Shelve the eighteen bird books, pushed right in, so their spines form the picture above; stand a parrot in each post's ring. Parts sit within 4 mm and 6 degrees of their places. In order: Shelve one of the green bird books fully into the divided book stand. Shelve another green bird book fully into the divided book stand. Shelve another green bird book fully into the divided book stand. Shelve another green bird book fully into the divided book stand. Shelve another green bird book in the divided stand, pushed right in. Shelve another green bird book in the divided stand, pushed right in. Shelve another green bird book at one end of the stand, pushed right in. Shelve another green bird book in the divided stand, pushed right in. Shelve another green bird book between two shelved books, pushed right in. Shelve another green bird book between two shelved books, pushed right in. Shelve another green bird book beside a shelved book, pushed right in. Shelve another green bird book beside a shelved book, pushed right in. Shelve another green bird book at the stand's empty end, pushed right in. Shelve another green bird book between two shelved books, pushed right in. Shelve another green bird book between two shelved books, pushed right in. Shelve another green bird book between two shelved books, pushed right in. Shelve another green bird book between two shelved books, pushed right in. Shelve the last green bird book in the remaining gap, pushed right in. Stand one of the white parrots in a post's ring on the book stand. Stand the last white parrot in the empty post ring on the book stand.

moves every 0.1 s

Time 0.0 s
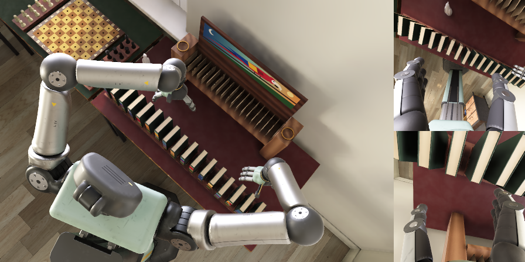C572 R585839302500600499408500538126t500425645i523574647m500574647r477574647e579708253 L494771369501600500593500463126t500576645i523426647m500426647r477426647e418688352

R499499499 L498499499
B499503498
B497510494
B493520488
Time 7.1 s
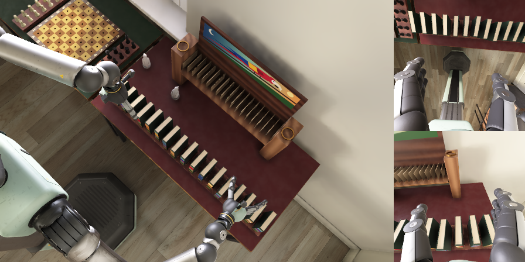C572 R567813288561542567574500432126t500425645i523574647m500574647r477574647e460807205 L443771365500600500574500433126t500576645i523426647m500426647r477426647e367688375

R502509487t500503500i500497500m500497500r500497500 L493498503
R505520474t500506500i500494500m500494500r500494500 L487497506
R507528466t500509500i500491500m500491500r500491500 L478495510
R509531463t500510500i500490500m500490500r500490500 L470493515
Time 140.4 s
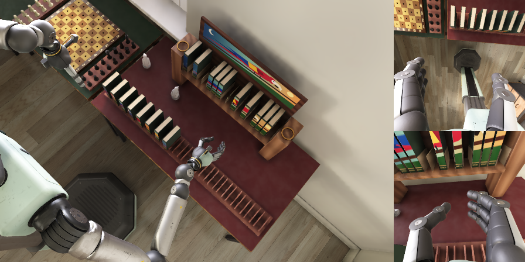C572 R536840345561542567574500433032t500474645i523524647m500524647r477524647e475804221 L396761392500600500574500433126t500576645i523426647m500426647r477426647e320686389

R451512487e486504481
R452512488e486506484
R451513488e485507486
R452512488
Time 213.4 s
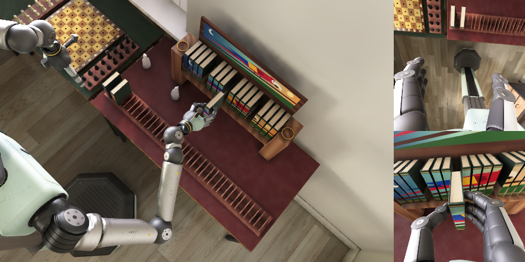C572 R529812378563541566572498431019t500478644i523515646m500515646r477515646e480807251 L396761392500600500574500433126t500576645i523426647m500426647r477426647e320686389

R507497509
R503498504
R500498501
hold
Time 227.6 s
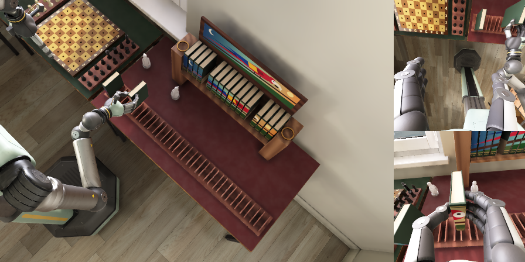C572 R444837400561542567574500432019t500479644i523517647m500517646r477516647e413833280 L363761422501600500574499433126t500576645i523426647m500426647r477426647e287686419

R548487475500500499500e532482462
R547487475e528480462
R547486475501500499500e523479463
R548487474e519479466
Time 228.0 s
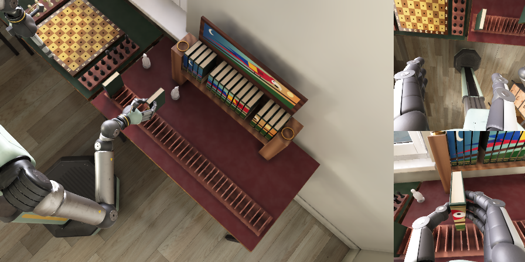C572 R466832389562542566573499432019t500479644i523517647m500517646r477516647e425824264 L363761422501600500574499433126t500576645i523426647m500426647r477426647e287686419

R546487475e516480471
R546488475e515480476
R546487476500500499500e515480481
R546487476e515480484
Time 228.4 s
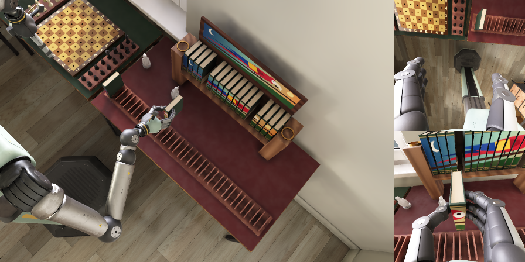C572 R487827378562541566573499432019t500479644i523517647m500517646r477516647e432815252 L363761422500600500574499433126t500576645i523426647m500426647r477426647e287686419

R547487475e514480486
R547487475e514480489
R547487476e514481492
R546487476500501499500e513482494
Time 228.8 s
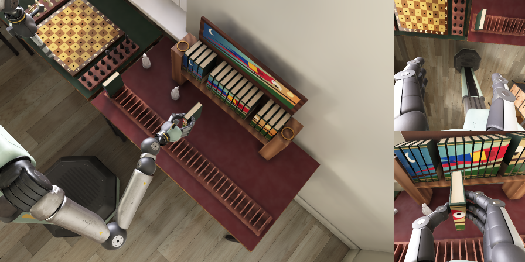C572 R508823367562542566573499432019t500479644i523517647m500517646r477516647e438806246 L364761422500600500574500433126t500576645i523426647m500426647r477426647e287686419

R546486476e512483496
R547485476e513483498
R546487476e512485501
R547486475e512486503
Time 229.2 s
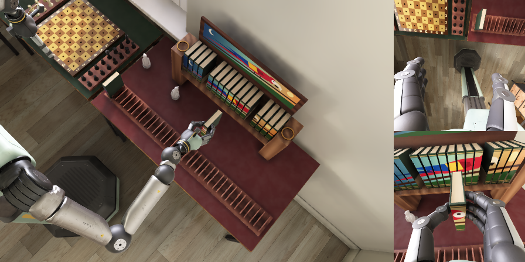C572 R530818357563541566573498431019t500479644i523517647m500517646r477516647e443799245 L364761422500600500574500433126t500576645i523426647m500426647r477426647e287686419

R545486476e513487506
R541487479501501499500e513489508
R535489484e511491511
R528493496
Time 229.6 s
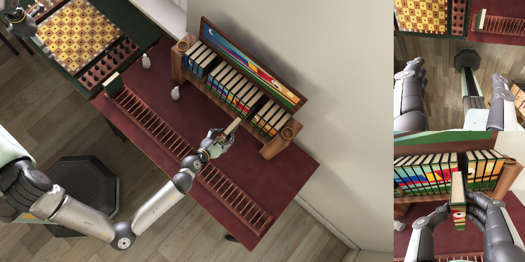C572 R548813348564541566572498431019t500479644i523517647m500517646r477516647e448793247 L364761421500600500574500433126t500576645i523426647m500426647r477426647e287686419

R521495507
R515497512
R510497512
R505498509
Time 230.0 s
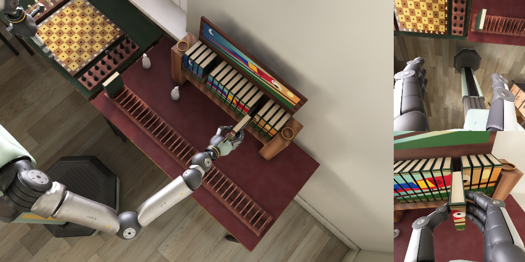C572 R557813352564541566572498431019t500479644i523517647m500517646r477516647e452793256 L364761422500600500574500433126t500576645i523426647m500426647r477426647e287686419

R502498505
hold
hold
hold
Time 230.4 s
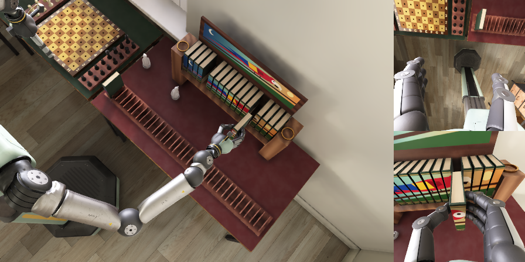C572 R558813353564541565572498431019t500479644i523517647m500517646r477516647e453793258 L364761421500600500574500433126t500576645i523426647m500426647r477426647e287686419

Ri500485494
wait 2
R498497500
hold
R497497500
hold
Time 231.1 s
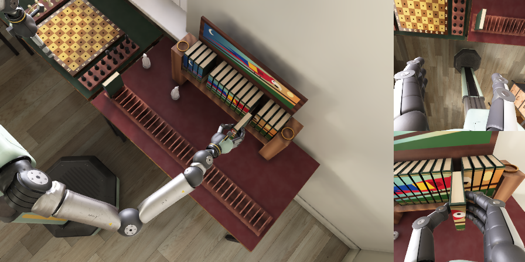C572 R558813353564541565572498431019t500479644i523517647m500517646r477516647e453793258 L364761422500600500574500433126t500576645i523426647m500426647r477426647e287686419

hold
hold
R502498501500499499500
R505497503
R503497503
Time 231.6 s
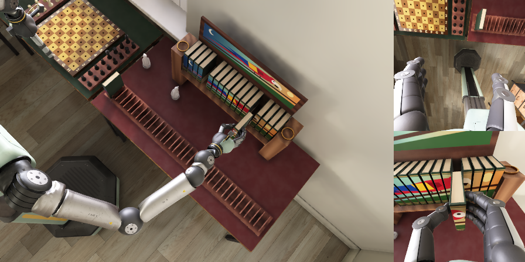C572 R559812354563540566573498431019t500479644i523517647m500517646r477516647e454793260 L364761421500600500574500433126t500576645i523426647m500426647r477426647e287686419

hold
hold
hold
hold
